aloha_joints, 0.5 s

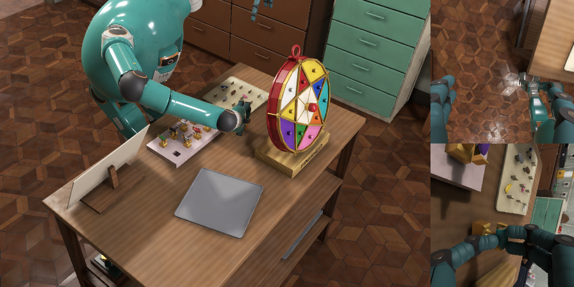R joints 117 71 -106 86 -11 53 76, 552 -118 56, -9 82 -57, -16 55 82, 8, tips 0 -14 130, 12 12 131, -12 11 131. L joints 114 115 -60 122 -62 103 -51, 362 379 211, 1 0 -100, 0 -100 0, 126, tips 0 75 145, 12 -74 147, -12 -74 147. Torso joints 364. Base. Camera 1063 -1255 1090, -35 64 -68, 87 50 2
[1.991, 2.000, -1.046, 2.124, -1.086, 1.792, -0.884, 1.00, 0.000, 0.075, 0.145, 0.012, -0.074, 0.147, -0.012, -0.074, 0.147, 2.043, 1.248, -1.856, 1.505, -0.196, 0.924, 1.332, 0.07, 0.000, -0.014, 0.130, 0.012, 0.012, 0.131, -0.012, 0.011, 0.131, 0.364, 0.000, 0.000, 0.000]

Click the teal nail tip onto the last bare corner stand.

[1.988, 2.001, -1.050, 2.127, -1.089, 1.787, -0.885, 1.00, 0.000, 0.075, 0.145, 0.012, -0.074, 0.147, -0.012, -0.074, 0.147, 2.045, 1.254, -1.874, 1.535, -0.189, 0.868, 1.278, 0.00, 0.000, -0.010, 0.128, 0.012, 0.009, 0.129, -0.012, 0.009, 0.130, 0.366, 0.000, 0.000, 0.000]
